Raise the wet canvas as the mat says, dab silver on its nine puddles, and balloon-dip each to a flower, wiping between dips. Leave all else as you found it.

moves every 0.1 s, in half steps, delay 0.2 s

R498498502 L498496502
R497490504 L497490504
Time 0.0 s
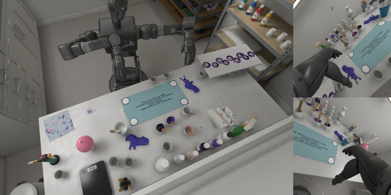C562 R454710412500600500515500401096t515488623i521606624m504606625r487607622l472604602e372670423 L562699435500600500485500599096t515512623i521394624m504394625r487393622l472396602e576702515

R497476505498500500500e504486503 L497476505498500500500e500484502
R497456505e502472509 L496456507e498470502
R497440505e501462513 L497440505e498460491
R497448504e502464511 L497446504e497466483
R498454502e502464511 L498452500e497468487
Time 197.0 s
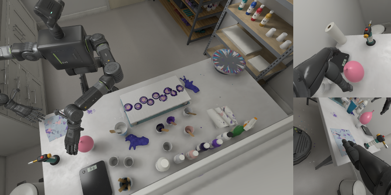C562 R282763354500600500593500464029t556604574i526644597m504653602r483645598l460623585e224672415 L393718295500600500531500595096t515520619i521386619m504385620r487385617l472388597e448671381

hold
hold
hold
R500508500 L501510504
R500520500 L501524504
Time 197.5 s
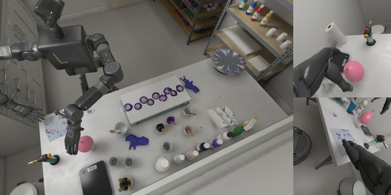C562 R282763354500600500593500464029t556604574i526644597m504653602r483645598l460623585e224672415 L393718295500600500531500595096t515520619i521386619m504385620r487385617l472388597e449671382

R498536498 L502550502
R499546496500498500500 L502566502
R499550496 L502578502e500534498
R498548498 L502576502e498532498
R500540500498498502500 L502568502
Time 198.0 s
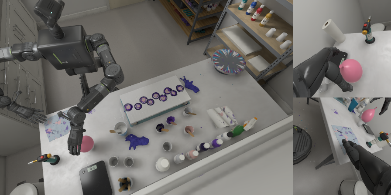C562 R281770353500600500594500465029t556604574i526644597m504653602r483645598l460623585e223680415 L393728296500600500531500595096t515520619i521386619m504385620r487385617l472388597e449675381

R502532502 L501556504
R502522502 L502538502
R502514502500500500500 L502522502
hold
Rm500496505 L500502502
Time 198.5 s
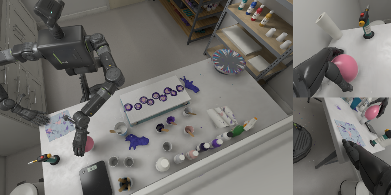C562 R281779353501600499594499466031t556604574i526644597m504657598r483645598l460623585e224691416 L393742296500600500531500595096t515520619i521386619m504385620r487385617l472388597e449683381

Rm500495507
Ri500499501m500494507 Lt500497502i500503502m500502502r500503502l500508506
Rm501493508 Lt500492505i500508505m500508505r500508505l501512508
Ri501499501 Lt500488506i500512506m500512505r500512505l501514508
R497502504m501492509 Lt500488504i500513504m500513503r500513503
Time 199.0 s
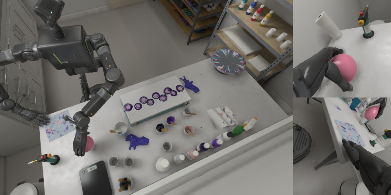C562 R281779353502600498594498466031t556604574i526644597m504657598r483645597l460623585e224691416 L393743296500600500531500595096t515518620i521389621m504388622r487387619l472395602e448683381

Rm500491510 Lt500488502i500512502m500512501r500512501l500507503
Li500510500m500512500r500512500l500501501
Rm500490511 Lt500496500i500510500m500511500r500510500l500504502
Rm500490511 Lt500494500i500505500m500505500r500504500
Rm500489512 Lt500493500i500505500m500505500r500503500l500502501
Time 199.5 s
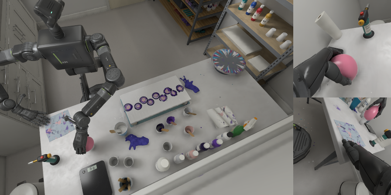C562 R282779353502600498594498466030t556604574i527643597m505656598r483645598l460623585e224691416 L393743296500600500531500595085t515505624i521406625m504406625r487407622l472405607e448683381

Rm500489512 Lt500496501i500502500m500501500r500504500l500503501
Ri499500500m500488513 Lt500492502i500505501m500503500r500507500l500505501
Lt500491502i500506501m500503500l500505501
Rm500488513 Lt500490501
Rm500487513 L502492500l500501500
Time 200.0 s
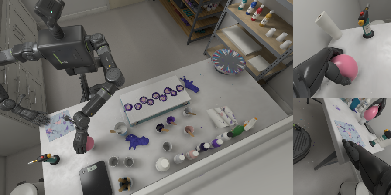C562 R282779352502600498594497466030t556604574i527643597m505655599r483645598l460623585e224691416 L393743296500600500531500595080t515504624i521408625m504408625r487411622l472411609e448683381

L502484500
Rm499486513 L502464500i500503500
Rm499487513 L502448502
Rm499486513 L502426502
L502416502e500452502
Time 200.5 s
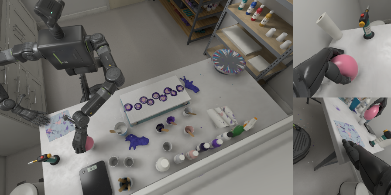C562 R282779352503600498594497466029t556604574i526643597m505654601r483645598l460623585e224691416 L393739296500600500531500595076t516501624i521410626m504409625r487412622l472413609e448682381

Rm499486514 L502408500
L502414500
L502430502
L500452502
L502474500
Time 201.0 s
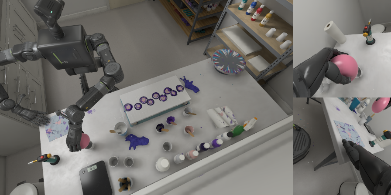C562 R282778352503600497594496466029t556604574i526643597m504654601r483645598l460623585e224691416 L393718296500600500531500595076t516500624i521410626m504409625r487412622l472413609e449671382

hold
hold
L502498500
Rm499486513
hold
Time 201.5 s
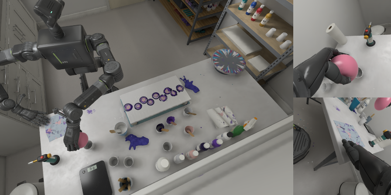C562 R282778352503600497594496466029t556604574i526643597m504654602r483645598l460623585e224691416 L393715296500600500531500595076t516500624i521410626m504409625r487412622l472413609e448670382

hold
L502500500
hold
hold
L516486510500496500500
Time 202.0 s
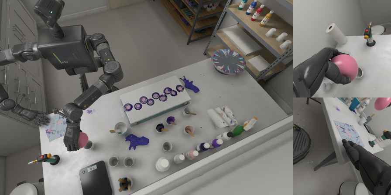C562 R282778352503600497594496466029t556604574i526643597m504653602r483645598l460623585e224691416 L393715296500600500531500595076t516500624i521410626m504409625r487412622l472413609e448670382

L538474522500494500500
L569454543500488500500
L594448560500486500500e582466560
L612452570500482500500
L623470576500482500500
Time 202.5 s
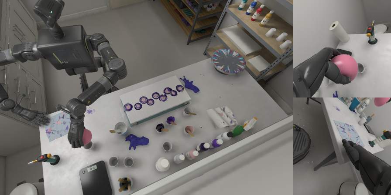C562 R282778352503600497594496466029t556604574i526643597m505653602r483645598l460623585e224691416 L404708302500600500524500597076t516500624i521410626m504409625r487412622l472413609e459666388

L625486579500480500500
L629494580502480500500e584504597
L628498582502480500500e579510604
L628498582502482500500e568512606
L628500582502482500500e560520606
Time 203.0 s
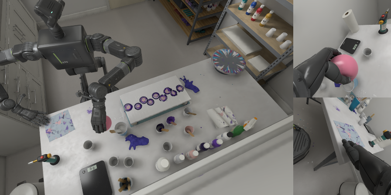C562 R282778352503600497594496466029t556604574i526643597m504653602r483645598l460623585e224691416 L434704321500600499508501600076t516500624i521410626m504409625r487412622l472413609e480665411

L631498580502482500500e551522609
Rm500487512 L627498579502480498500e541524607
L629500580500480498500e532522605
Rm500488512 L627500579500480498500
L625500579500482500500
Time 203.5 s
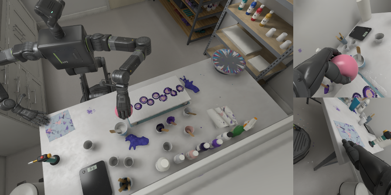C562 R282778352503600497594496466029t556604574i526643597m504653602r483645598l460623585e224691416 L461705338500600500494500600076t516500624i521410626m504409625r487412622l472413609e490669431

L627498579502482500500
L629498578502482500500
L629500578502480500500
Rm501488512 L629500578500480498500
L627500579500480498500
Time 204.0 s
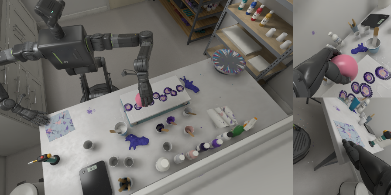C562 R282778353503600497594496466029t556604574i526643597m504653602r483645598l460623585e224691416 L495705359499600500477500597076t516500624i521410626m504409625r487412622l472413609e495678458

L627498579500480498500
Rm501488511 L625498577502480500500
L627498577502480500500
L625500577500482500500
L625504577500482498500
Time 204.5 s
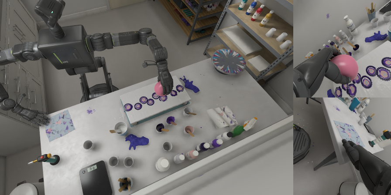C562 R282778353503600497594496466029t556604574i526643597m504653602r483645598l460623585e224691416 L523705377499600500463500593076t516500624i521410626m504409625r487412622l472413609e493681469

L618520571500482498500
Rm502489511 L607542565500480498500
Re502504500 L596570559500480498500e499512506
Rm502489511 L582586550500482498500
L564580538500486498500
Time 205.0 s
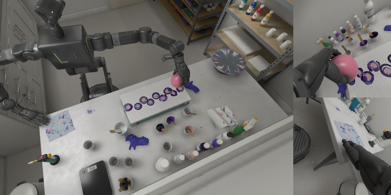C562 R282778353503600497594497466029t556604574i526643597m504653602r483645598l460623585e224691416 L551710395499600499449500586076t516500624i521410626m504409625r487412622l472413609e493682473

L544560525502488498500
L522528511
L506508501
hold
Rm502489510
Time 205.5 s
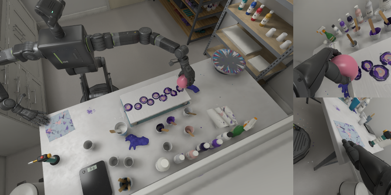C562 R282778353502600497594497465029t556604574i526643597m504653602r483645598l460623585e224691416 L564725402500600500441500581076t516500624i521410626m504409625r487412622l472413609e493684473

hold
hold
hold
Rm502489511 L495496495
L495496493
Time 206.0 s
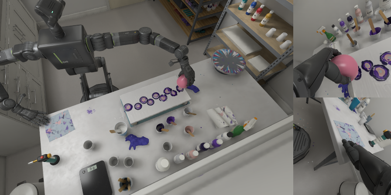C562 R282778353502600497594497465029t556604574i526643597m504653602r483645598l460623585e224691416 L564725402500600500441500581076t516500624i521410626m504409625r487412622l472413609e493684473

hold
L497498495
hold
hold
L498512500
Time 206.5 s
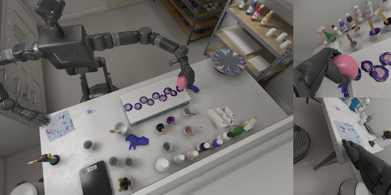C562 R282778353502600497594497465029t556604574i526643597m504653602r483645598l460623585e224691416 L563725402500600500441500581076t516500624i521410626m504409625r487412622l472413609e493684473

L496528501
L494550501
Rm502489512 L494562501498502500500
L496568501
L498562500
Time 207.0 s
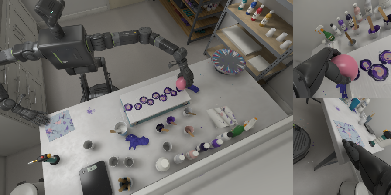C562 R282778353502600497594497465029t556604574i526643597m504653602r483645598l460623585e224691416 L563731402500600500441500581076t516500624i521410626m504409625r487412622l472413609e492684474

L498544498
Rm502489510 L497526495
L498508498
L498492498
L498470498
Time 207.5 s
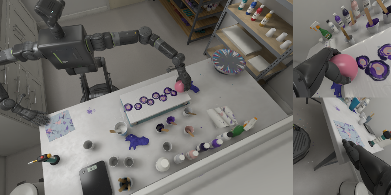C562 R282778353503600497594496465029t556604574i526643597m505653602r483645598l460623585e224691416 L562743402500600499442501581076t516501624i521410626m504409625r487413622l472413609e492684474

R495508505m501489511 L496450497
L493434496
L479426492500504500500
L442442482502514500500e491510525
L404464472502526500500e486516538
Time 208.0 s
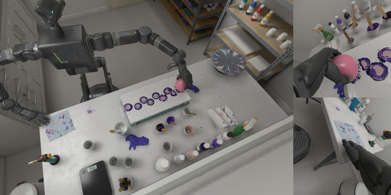C562 R282778353503600497594497465029t556604574i526643597m504653602r483645598l460623585e224691416 L561732402500600499442501582076t516501624i521410626m504409625r487413622l472413609e492684476

L368486465502534500500e484520546
L349496459500538500500e482516545
L336502456500542500500e484514540
L334502454500542502500e488510526
L332500453500542502500e495502513
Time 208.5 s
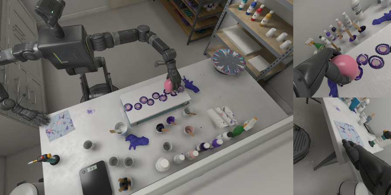C562 R282778353503600497594497465029t556604574i526643597m504653602r483645598l460623585e224691416 L535727395501600500462500593076t516501624i521410626m504409625r487413622l472413609e489687484

L334500454502542502500
L334500455502544502500
L334500454500542502500e509494475
L334502454500542502500e514492462
L334500454500542502500e517488446
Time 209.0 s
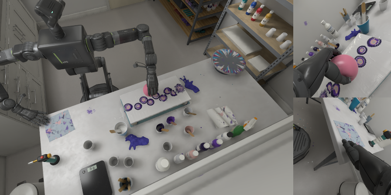C562 R282778353503600497594497465029t556604574i526643597m504653602r483645598l460623585e224691416 L496728385501600500496500600076t516501624i521410626m504409625r487413622l472413609e488687486

L336498454500544502500e522478431
Rm502489510 L336500454500542502500
L338502454502542502500
L336500456502542500500
L337500456500542500500
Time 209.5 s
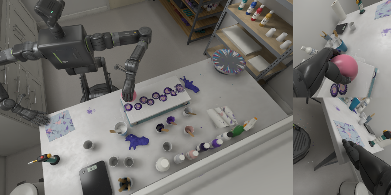C562 R282778353502600497594497465029t556604574i526643597m504653602r483645598l460623585e224691416 L453728374500600500534500594076t516501624i521410626m504409625r487413622l472413609e494682467

L336500456500542502500e494462350
Rm501489511 L336500454500542502500e480456341
L338500454500540502500
L338500454500542500500
Rm501489512 L337498456500542502500
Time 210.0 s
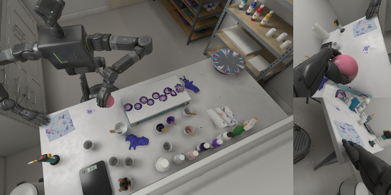C562 R282778352502600497594497465029t556604574i526643597m505654601r483645598l460623585e224691416 L419728365500600500561500579076t516501624i521410626m504409625r487413622l472413609e493675439

L337500456498542502500e407480348
L336500456498540502500
L340500455500540500500
L340500455500542502500
L340498455500542502500e365512401
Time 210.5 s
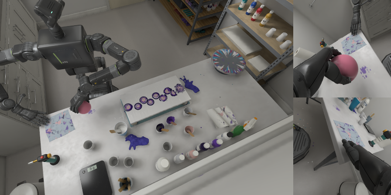C562 R282778352503600497594496466029t556604574i526643597m505654602r483645598l460623585e224691416 L379728355501600500584500554076t516501624i521410626m504409625r487413622l472413609e474669402

Rm500488512 L342502455498542502500
L348514456498540502500
Rm499488511 L355534460500540502500
L373566464500540502500e355574460
Rm499488511 L392588468498540502500e366582478
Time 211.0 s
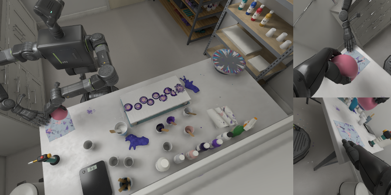C562 R282778352503600497594496466029t556604574i526643597m505654602r483645598l460623585e224691416 L338731345501600501598499519076t516501624i521410626m504409625r487413622l472413609e434677375

L420588473498532502500e389576493
L447566481498522502500e418558501
Rm499488512 L476536489498512502500
hold
L502500498
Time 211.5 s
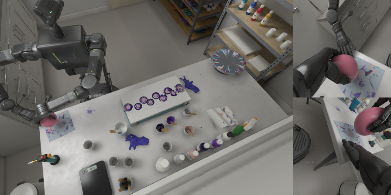C562 R282779352503600497594496466029t556604574i526643597m505654601r483645598l460623585e224691416 L319748340500600500600500495076t516501624i521410626m504409625r487413622l472413609e410692373

Rm499487512
Rm499487512
hold
hold
L504500501
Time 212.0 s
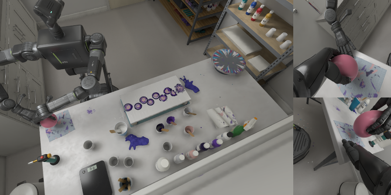C562 R282778352503600497594496466029t556604574i526643597m504653601r483645598l460623585e224691416 L319748339500600500600500495076t516501624i521410626m504409625r487413622l472413609e410692373

L505500503
Rm499487513
hold
hold
L502512500
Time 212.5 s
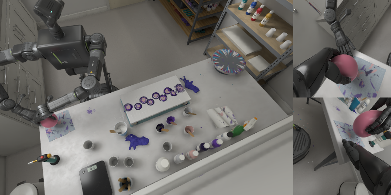C562 R282778352503600497594496466029t556604574i526643597m504653602r483645598l460623585e224691416 L319749340500600500600500495076t516501624i521410626m504409625r487413622l472413609e411692373

L502528500
L502548500e491540506
L504558499e490550508
L517554497
L535538491
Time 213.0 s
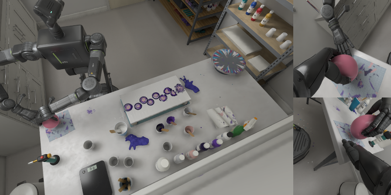C562 R282778352503600497594496466029t556604574i526643597m504653602r483645598l460623585e224691416 L320755340500600500600500495076t516501624i521410626m504409625r487413622l472413609e410695374

L561518482
L582508478m500502500
L595502477
L595496477r500503500
L571482482
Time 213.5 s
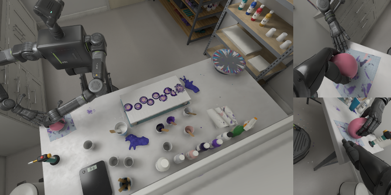C562 R282778352503600497594496466029t556604574i526643597m504654602r483645598l460623585e224691416 L331761337499600499600501495076t516500624i521409625m504409625r487412622l472413609e417702375

Rm500487513 L537468491e523474497
L480464506
L433470517i500504500
L398486528
Rm499488512 L396500528m500502500
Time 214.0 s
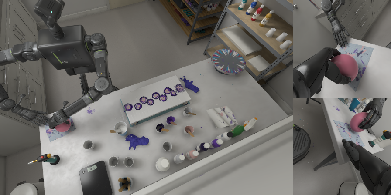C562 R282778352503600497594496466029t556604574i526643597m505653603r483645598l460623585e224691416 L339756335499600499600501495075t516500624i521410626m504409625r487413622l472413609e426700376

L419520524t499494501l500501500
Rm499487512 L452532515
L480528506
Lm500502500
Rm499487512
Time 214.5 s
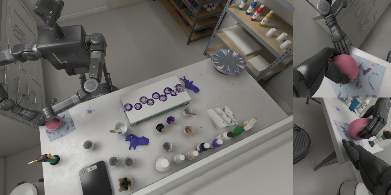C562 R282778352503600497594496466029t556604574i526643597m505654602r483645598l460623585e224691416 L320759340500600500600500495076t515501625i521411625m504409625r487413622l473414609e411701375

L502500500500500500500
hold
L513504497e504496499
L530510492e520500500
L556512485e541504500
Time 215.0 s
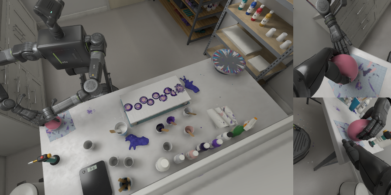C562 R282778352503600497594496466029t556604574i526643597m504653602r483645598l460623585e224691416 L320760340500600500600500495076t515501625i521411625m504410625r487413622l472414609e410702375

L580510480e559508502
L595502475e568502506
L599494474e568498508
L588474477e560486506
L569448484e549470500
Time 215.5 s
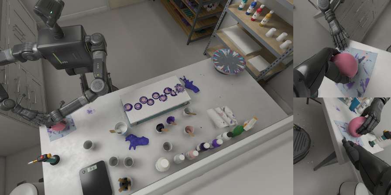C562 R282778352503600497594496466029t556604574i526643597m504653602r483645598l460623585e224691416 L337761335499600499600501495075t515499625i521410625m504409625r487413622l472414609e423702376

L555416491500496498500
L557390502500486500500t500494500
Rm499488512 L577380514500474500500
L605376526500462500500e621420539
L635394538502452500500e640424564
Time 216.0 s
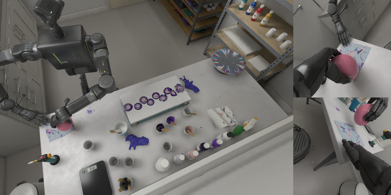C562 R282778352503600497594496466029t556604574i526643597m505653602r483645598l460623585e224691416 L352742334500600499600500503075t516500625i521410625m504409625r487413622l472414609e439691378

L656428546502448500500e651442590
L673466554502446500500e646468612
L682486556502446500500r500503500e638484633
L684494556502448500500e624494650
L687500555502448498500e602498658
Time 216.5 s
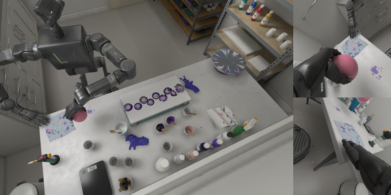C562 R282778352503600497594496466029t556604574i526643597m504653602r483645598l460623585e224691416 L385726343500600499592501539075t516500624i521410625m504409625r487413622l472414609e467680393

L689502555502448498500e586504669
L687502555502448498500e563506668
L689502555502446500500e545508670
L689498553500446500500e525506664
Rm500488511 L689500553500446498500
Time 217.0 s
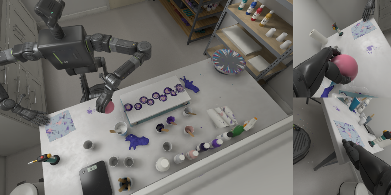C562 R282778353503600497594496466029t556604574i526643597m504653602r483645598l460623585e224691416 L433726358499600500564501577075t516500624i521410625m504410625r487414622l472414609e493680440

L689502555502448498500
L689502555502446498500
L687500553502448498500
L683498552500448498500
Rm501489511 L685498552500448498500e488506557
